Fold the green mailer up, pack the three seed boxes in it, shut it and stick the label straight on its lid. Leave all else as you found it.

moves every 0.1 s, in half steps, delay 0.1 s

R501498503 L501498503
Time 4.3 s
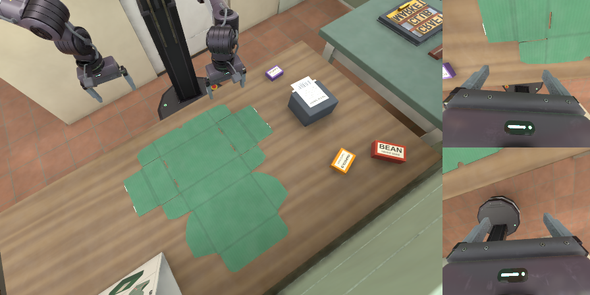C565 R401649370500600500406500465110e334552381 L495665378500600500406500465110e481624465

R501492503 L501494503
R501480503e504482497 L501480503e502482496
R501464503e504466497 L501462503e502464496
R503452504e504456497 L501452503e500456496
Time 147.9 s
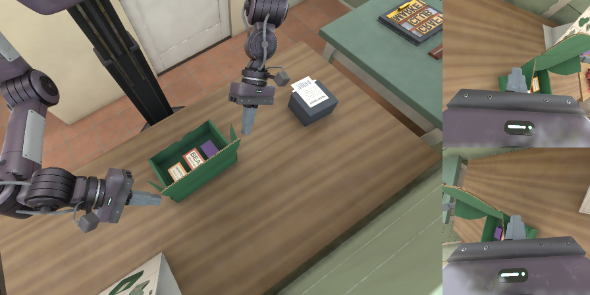C565 R454636275571570502454549426000e373604340 L509636319482570431418451472000e528548432

hold
R503500504500506500500 L491500475500506500500
R508500507500512500500e492506514 L481500451500512500500
R513500509e491506509 L476498455500510500500
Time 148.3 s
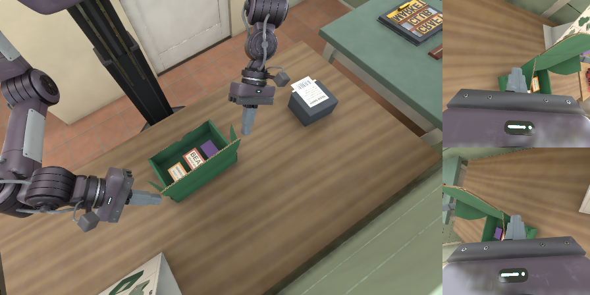C565 R454636276571570500452549427000e373605342 L507636315479570432417451475000e527549427

R515498510500504500500e495502502 L478498477
R511498513498502499500 L481498492498502499500
R503498515496498495500 L483496502495502497500
R497496523488498489500 L477496513486502492500
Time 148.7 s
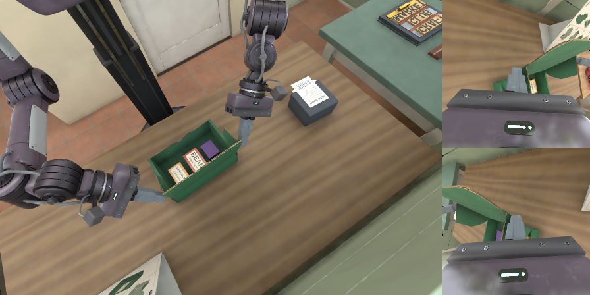C565 R456636277571570496449548429000e371606344 L505637311478570432415452477000e527550425

R489496533479498484500 L470496522477502488500
R480498546476498482500 L462496536475502484500e499512536
R475502555479498484500 L456500544478502486500e498510533
R475506555487496491500 L456506544486502492500
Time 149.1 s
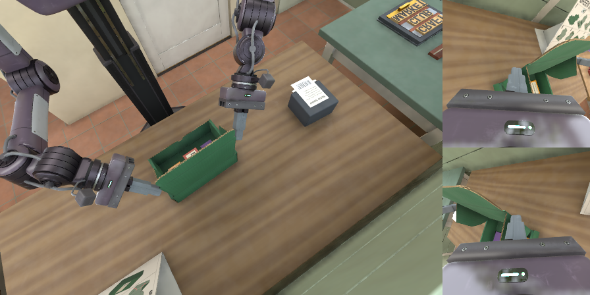C565 R452636283578561486454542422000e362609361 L501636317486561422410459484000e527551434

R477514551 L457514541
R477524551 L455524541
R475534555 L453534545
R474546556 L452546547
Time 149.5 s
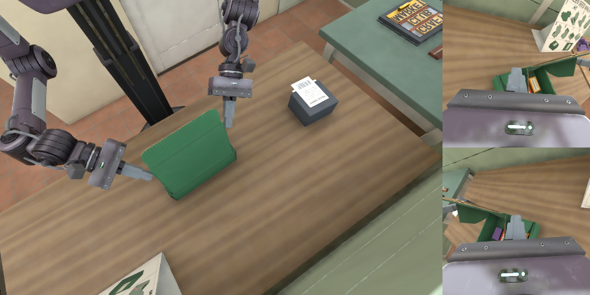C565 R444638293580557484455540420000e356609373 L495638327488557419409460485000e526553440

R477554556 L451554544
R480562549 L457562538e493528492
R483564543 L460564533e491532484
R489562537 L466562525e490534481
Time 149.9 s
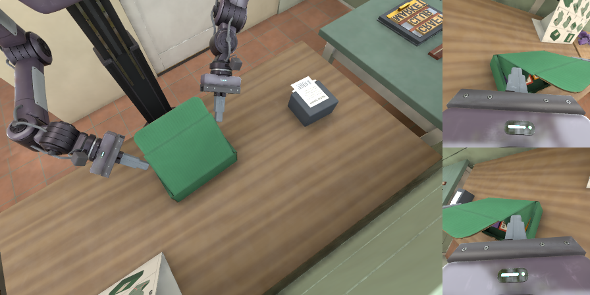C565 R438649303580558484455540420000e351607383 L487649337488558419409460486000e524559441

R494556531 L472556519e490532481
R498542524 L476540510
R501524514 L484524505
R492510502 L498510508
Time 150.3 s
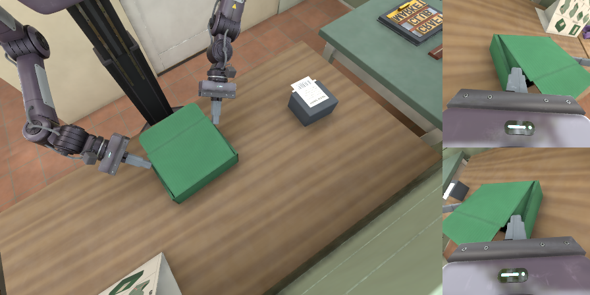C565 R435659307580558484455540420000e350606386 L484659341487558419409460486000e523564438

R481498490 L515498515
R469484474e494504478 L534484521
R465474468 L541474520
R476480478 L526480514
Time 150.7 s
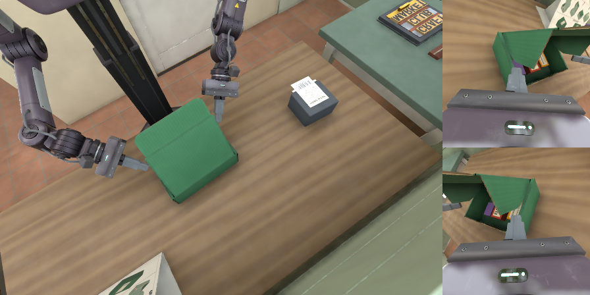C565 R431658303580558485456540420000e348606382 L489658344486558420410459486000e524559443

hold
hold
hold
hold
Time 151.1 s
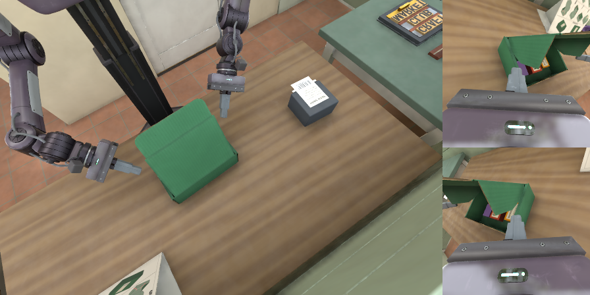C565 R429656301580558486456540420000e347607381 L492656345486558420410459486000e524558444

hold
hold
R498500504 L498498504
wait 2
L497498501
hold
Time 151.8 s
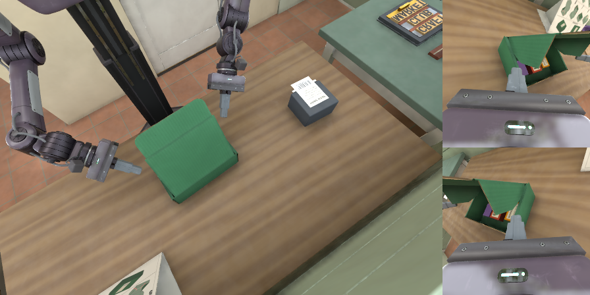C565 R429656302580558486456540420000e347607381 L492656345486558420410459486000e524558445

R492478493493502510540 L510494503504502500540
R483442482478506529540 L533486506513506500540
R475412475466510541540 L558478506518510501540
R473396474465510544540 L572474505521512500540
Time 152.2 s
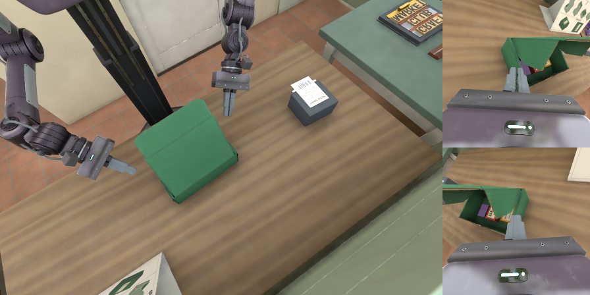C565 R426645298568568473448519417000e345605385 L499654346483564425409460487018e525553447

R482388479471514541540e494498506 L560472487522512501540e510464485
R496386486482522533540 L530472453522512501540e513478450
R521398503498532520540 L500478429522512501540e512490423
R547424523514542508529 L478482422521512500540
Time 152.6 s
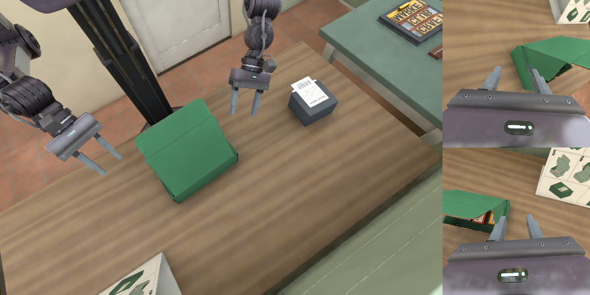C565 R427621296544578454433494426055e341605379 L507648338476575438409461489075e527547439

R563456543520542502500 L466486425521510500535
R577486555513528500500 L461488424521510500500
R591504563506514501500e552490371 L459490425521512500500
R596510566e578494410 L452494429521512500500
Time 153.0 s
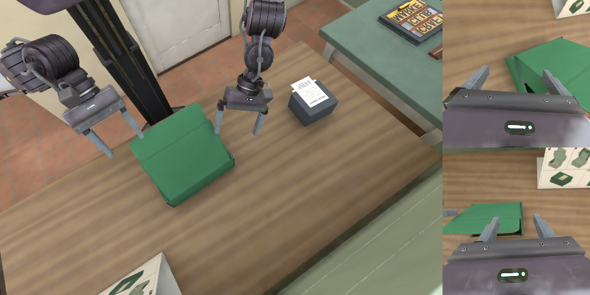C565 R443616307532583454418499442070e342603343 L500646321471583453408462491110e527547417

R591514563e580494436 L446500436521512500500
R574526552 L437506443521512500500
R546536541503498499500 L430512448521510500500e445504393
R509538541504498500500 L425516450516508500500e438508400
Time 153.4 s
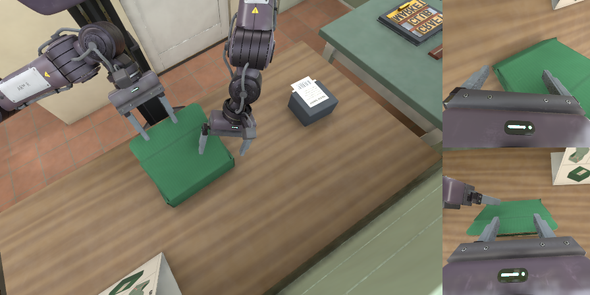C565 R458622317531583454418499443070e355601331 L487648307467589470407463493110e518548394

R480540546508498502500 L425518455512506499500
R464552553514498508500 L425522457507504499500
R461566559518500510500 L432530466
R464576558517500511500 L449550481
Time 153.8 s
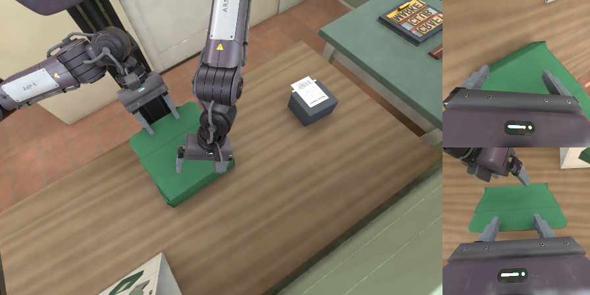C565 R452633328527588462418500443070e350602335 L471653297466591477407463494110e505552379

R467582553517500511500 L466562495
R471584546518500512500 L483556507
R475586539518498512500 L493544510500500496500
R481590531518498512500 L493540510508500486500
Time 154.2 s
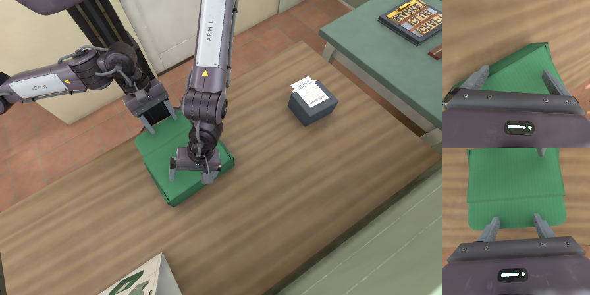C565 R445652337519595474418500442070e345604345 L467666297467591477407465493110e498560376

R489588521515500510500 L492530507511500483500
R494584506508500507500 L494514503508500489500
R499566497504500502500
R502534496502500501500 L498506504
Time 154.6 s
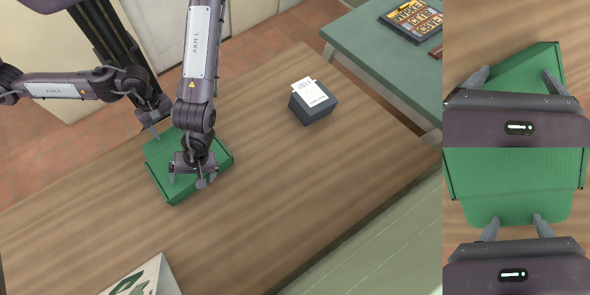C565 R444669339514597481418500442070e347606350 L466669297474595482404472492110e492561372

hold
hold
hold
R496524503 L498506504500500496500
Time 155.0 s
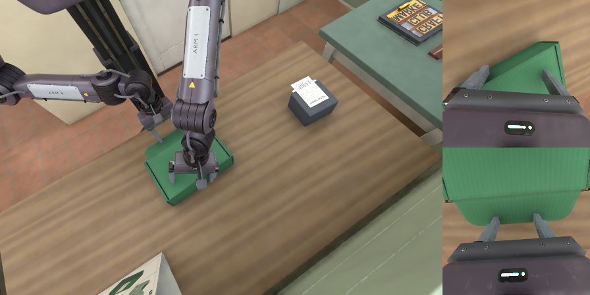C565 R444671339513597481418500442070e347606350 L466669297473595482405471492110e492561372

R496544503
R498552499 L497504505499500497500
R503548495 L497504505497500501500e505498503
R507532488 L499500506492500511500e524500518
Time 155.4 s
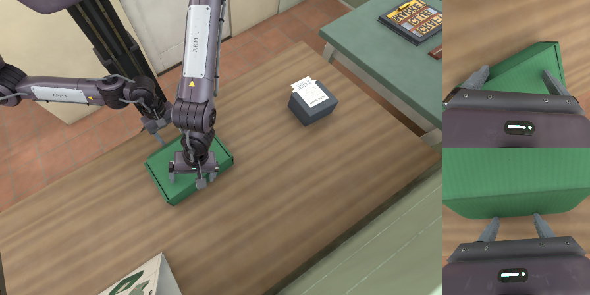C565 R445677339513597480418500442070e348606349 L466669297473595481404472492110e492561372

R510516481 L501496507487500520500
R513494475504500502500 L503492511485500524500
R516474475504500500500 L500490513486500526500
R515450481504502500500 L500488513486498526500
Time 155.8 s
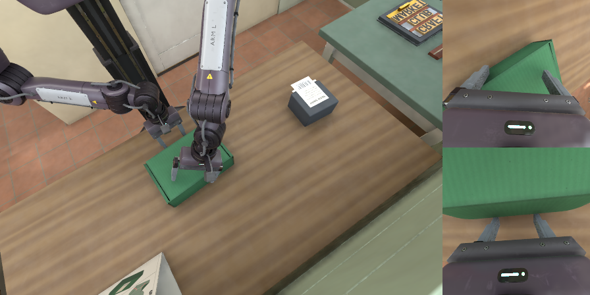C565 R447678336511598483419499442070e352607351 L467667297459586470410456497110e502563381

R508442489506502501500 L500488513487498525500
R507440490505502503500 L500490513490500519500
R510444485504502502500 L501492510492500514500
R516460475502500501500 L499494506497500510500
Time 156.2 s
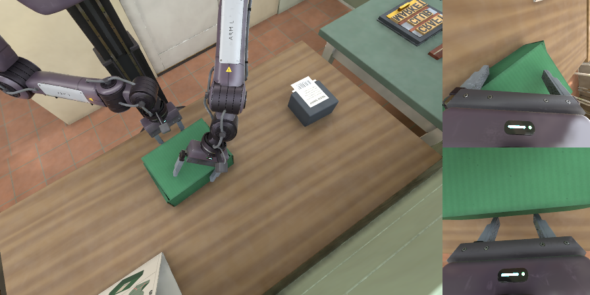C565 R449666334509599488418500442070e355609358 L468666299448577462417444502110e506566387

R521480466502500501500
R514494474 L495500502505500496500
R507500488 L492506502510500490500
R499500497 L492510502513500484500
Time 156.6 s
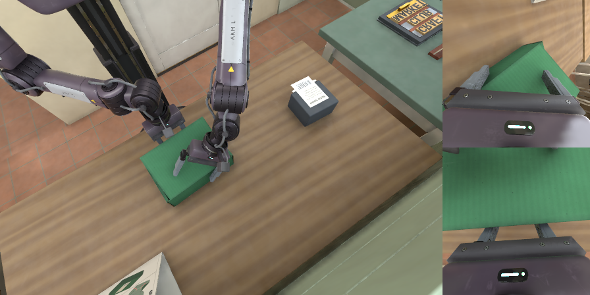C565 R452665329508599489419500442070e360609359 L467666298449578464416445500110e505565386

R497496501495502497500 L493512505511500483500
R495492504492502493500 L493516505511500483500
R491494509490500493500 L494514503511500483500
R483490514487500491500 L495514502513500484500
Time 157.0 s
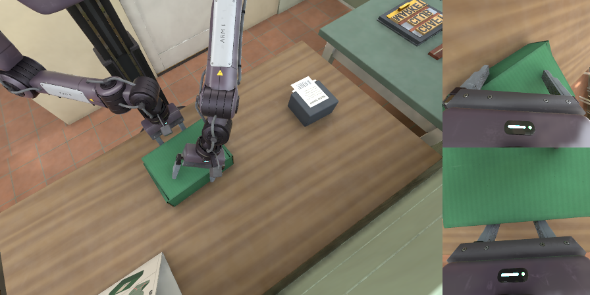C565 R450665331511598485419500442070e356608356 L467668298459586470410456497110e502563381

R474482513482502488500 L496514500513500484500
R461474501478500486500 L495514497511498483500
R449468481479500484500 L496512495510498482500
R440464460484500487500 L498510499
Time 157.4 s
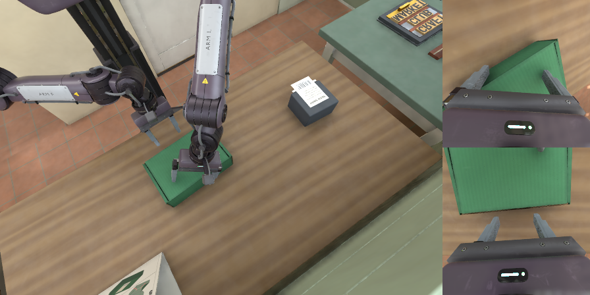C565 R443660330521593470418500442070e341602340 L466670297469592478406466493110e495563375

R439464449489500492500 L500506500
R464478467493500496500e459478487 L502508505
R490492490e490492493
hold
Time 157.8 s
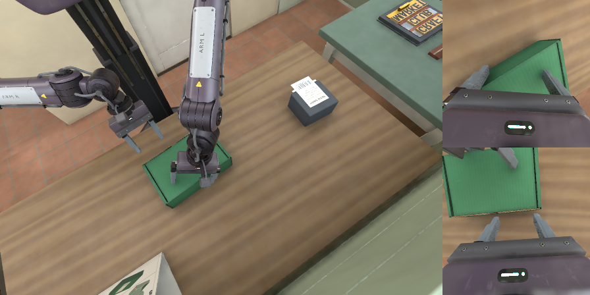C565 R434655323525591465418500442070e331596336 L466670297469592478406467493110e494563374

L503508504502500496500
hold
hold
R473496483500500500460 L504492502500498496460
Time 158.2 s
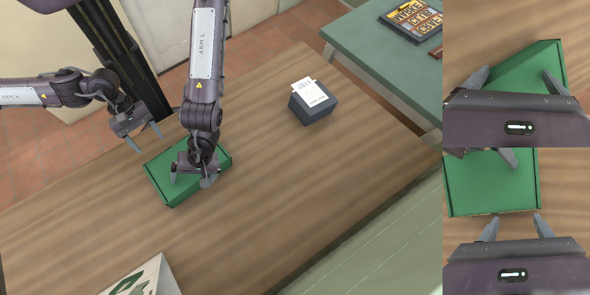C565 R434655323524591465418500442070e331596336 L466670297468593479406466493110e493563374

R446494462500500500460 L505476498500498496460e508480493
R425494450500500500460 L506448494499500497460e518462496
R412490443 L505428498
R407490441500498500460e444476549 L514428512497504494460
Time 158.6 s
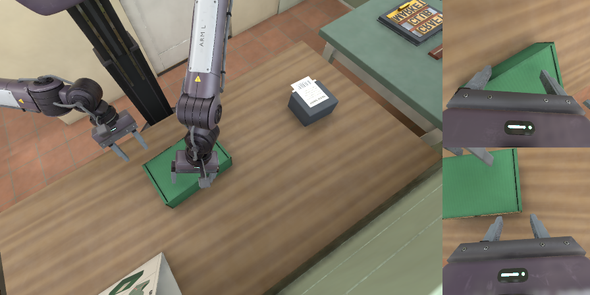C565 R419654312525591466418501442041e318592346 L467661295470593479405468493086e498556374

R410492440499498502460e455474533 L526444528496508486460
R427492449e467478519 L551468553493514480468
R449494463 L573490576489520474500
R474496481 L581500585487520470500e561466563
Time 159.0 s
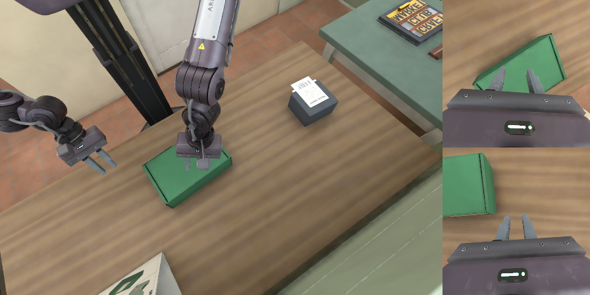C565 R403652301525591466419500441010e310586351 L477653306482595476402483504040e511547383

L581500585487520470500e553468563
R500498500498500499500 L579500586489520469500e545470563
L577500585489520469500e545484577
L577500585488520471500e544500595
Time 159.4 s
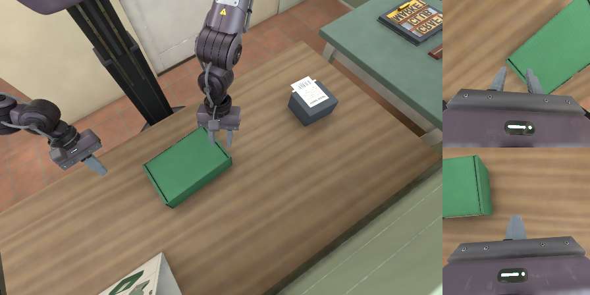C565 R402652300525591466419500441000e309585350 L495653324501595468402507520040e522541399

L579500586488522471500e540510611
L581500585487522470500e528520620
R500498504 L581500585488520468500e521518630
L579500586488520468500e507514629
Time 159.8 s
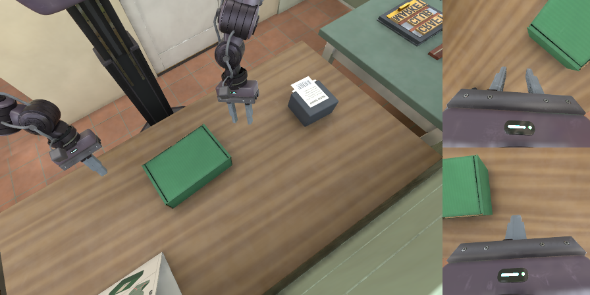C565 R403652300525591466419500441000e309585351 L512654343516590459411531533040e528544426

L578498583487520470500e496506625
L580498584488520468500e484506621
L580500582488522468500e478500608
L580500582488522468500e475496589
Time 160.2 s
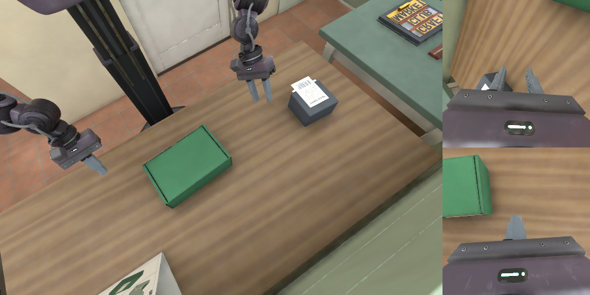C565 R403652300525591466419500441000e309585351 L529654362529580448426553542040e525545453

L580498582488520468500e474492573
L578498583488520468500e477494556
L578498583488522468500
L578500583487522470500
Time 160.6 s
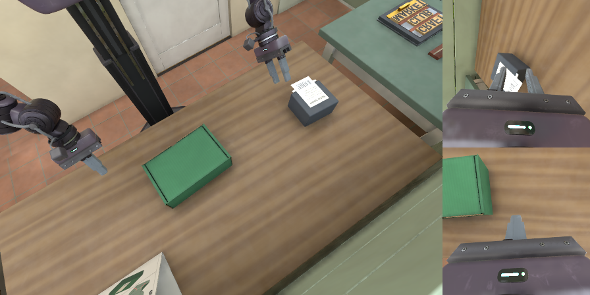C565 R403652300525591466419500441000e309585350 L547654380537567436449572546040e520543466

L573506576487520470500
L548526551488520468500
L518540521488520471500
L502528501492512482500
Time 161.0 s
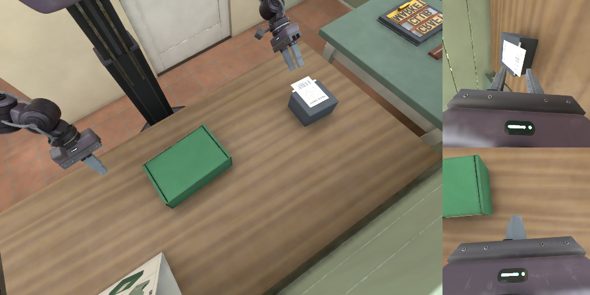C565 R403652300525591466419500441000e309585350 L558659392539553425474585546040e521550461

L496508498
L496498500
hold
L497498501
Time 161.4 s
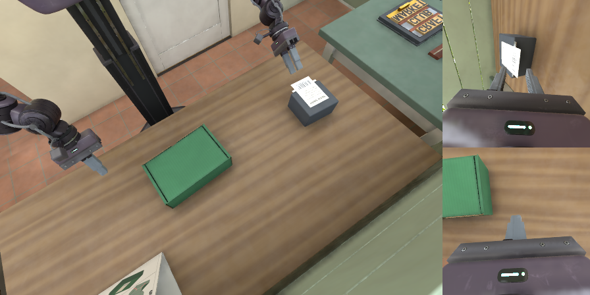C565 R403652300525591466419500441000e309585350 L558660392540550423477586545040e521553460

hold
hold
L499498497
hold
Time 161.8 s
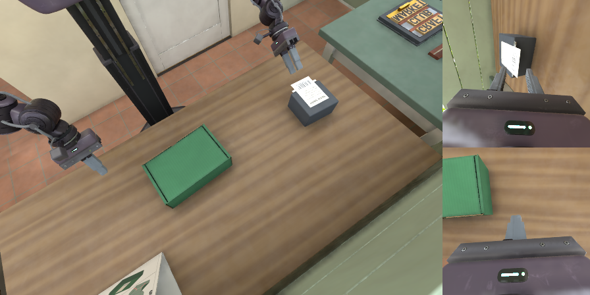C565 R403652300525591466419500441000e309585350 L558660392540550423477586545040e521553460

hold
hold
L508508486
L516518470
R498500499 L517520464
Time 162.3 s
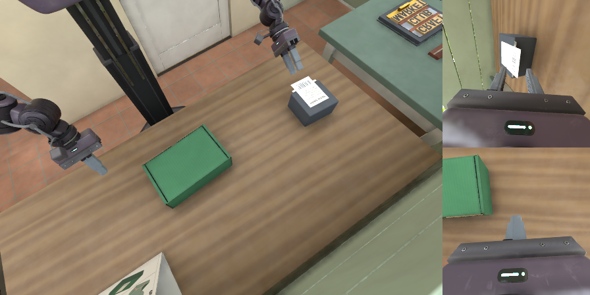C565 R403652300525591466419500441000e309585350 L559662389540550423477586545040e521555457

L514516469
L509506480
L504494488
hold
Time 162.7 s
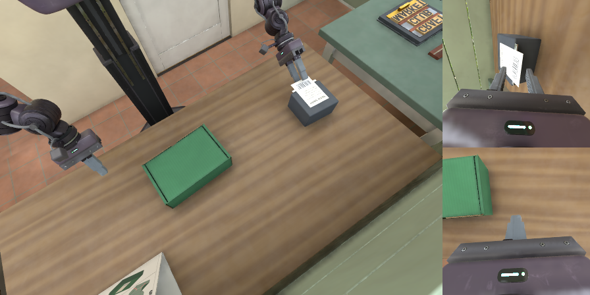C565 R403652300525591466419500441000e309585350 L563665384540550423477586545040e521558454

hold
hold
hold
L498498499500500500460
hold
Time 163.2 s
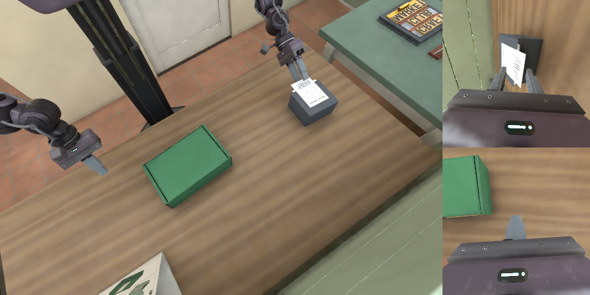C565 R403652300525591466419500441000e309585350 L563664383540550423477586545040e521558454

L497498501
hold
hold
hold
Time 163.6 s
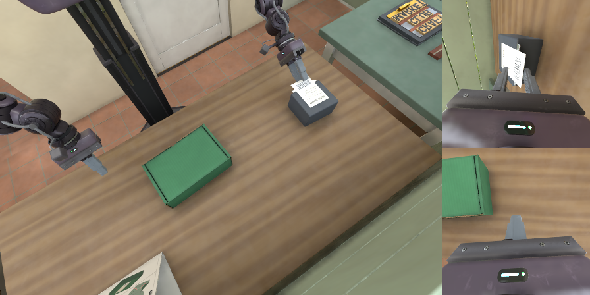C565 R403652300525591466419500441000e309585350 L563664383540550423477586545017e521558454

hold
hold
R505500498500496500500 L495506504502500501500
R536500492502476501500 L495500504
